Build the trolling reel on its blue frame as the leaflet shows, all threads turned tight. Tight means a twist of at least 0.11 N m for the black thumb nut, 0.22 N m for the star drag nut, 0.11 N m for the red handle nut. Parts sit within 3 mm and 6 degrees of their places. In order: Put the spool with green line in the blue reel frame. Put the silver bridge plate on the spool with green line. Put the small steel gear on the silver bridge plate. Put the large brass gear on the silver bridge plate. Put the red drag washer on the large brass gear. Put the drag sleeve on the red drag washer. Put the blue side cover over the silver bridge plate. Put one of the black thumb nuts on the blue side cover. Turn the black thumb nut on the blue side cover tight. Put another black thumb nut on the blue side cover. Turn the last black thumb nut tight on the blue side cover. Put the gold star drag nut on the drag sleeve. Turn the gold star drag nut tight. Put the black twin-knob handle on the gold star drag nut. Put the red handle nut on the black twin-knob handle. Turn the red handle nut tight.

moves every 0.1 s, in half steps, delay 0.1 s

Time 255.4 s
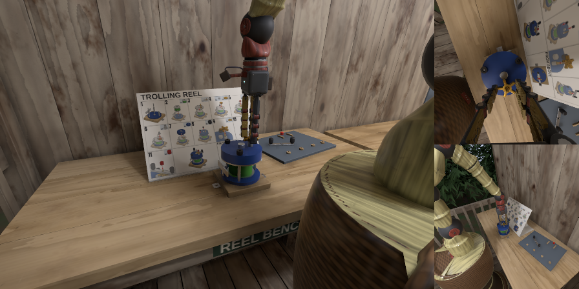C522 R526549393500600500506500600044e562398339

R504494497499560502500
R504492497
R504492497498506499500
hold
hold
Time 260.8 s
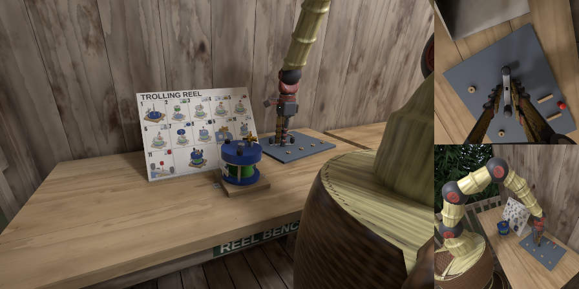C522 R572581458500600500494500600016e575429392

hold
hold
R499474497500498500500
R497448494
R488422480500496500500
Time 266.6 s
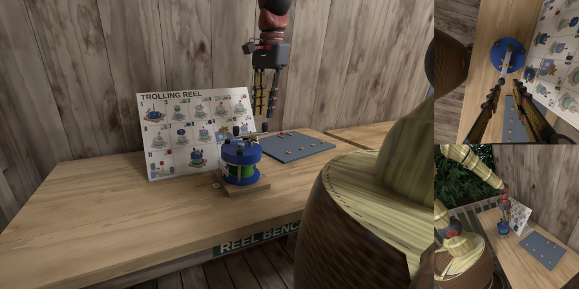C522 R541533406498600499432499574030e572394336

R568516586501450498500
R564520588502450496500
R561524589504448497500
R556528591504448497500
R553530592504450497500
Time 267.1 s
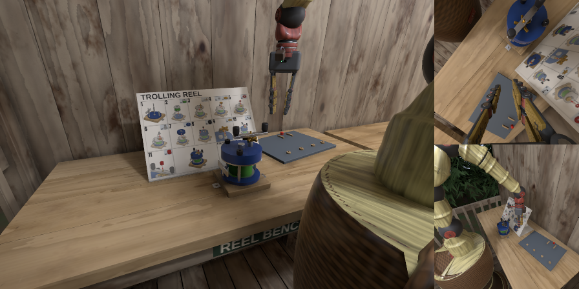C522 R558538429499600499406500534030e573400356

R548532593503450499500
R546534592503448499500
R543536593504448497500
R541536594504450497500
R536538594504450500500
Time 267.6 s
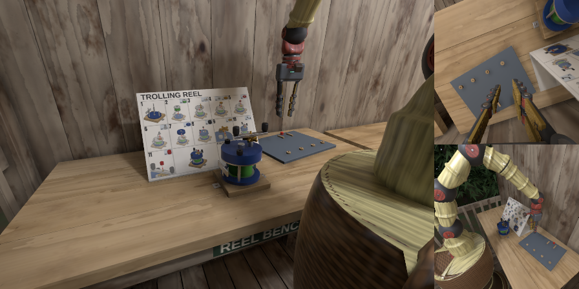C522 R571548455500600498401500487030e577413378

R534540595504448500500
R531542596503448499500
R527542594503450499500
R524544587504452500500
R521542577504456500500
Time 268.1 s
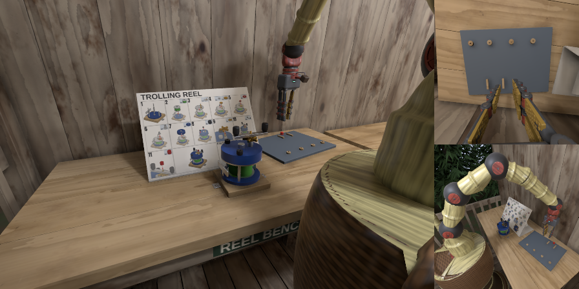C522 R580559481500600498418499443030e580431398

R516538559504464500500
R509528539504476497500
R503518520504486497500
R499510506503492499500
R500504500502496501500
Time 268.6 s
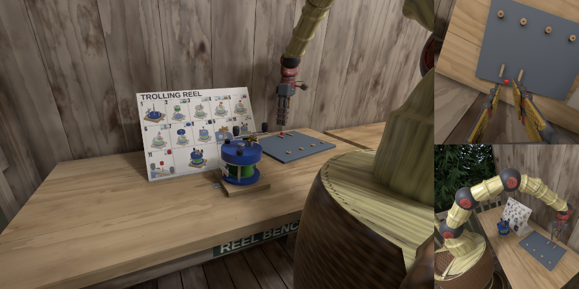C522 R583568494500600499435500424030e581441405

hold
hold
hold
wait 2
R497496496
R497496494
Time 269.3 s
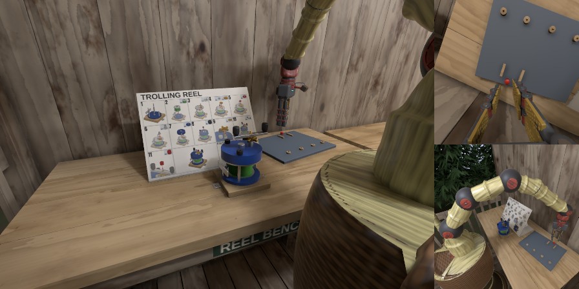C522 R583569494500600500436500424030e581441405

hold
hold
hold
R500514496
R500532496
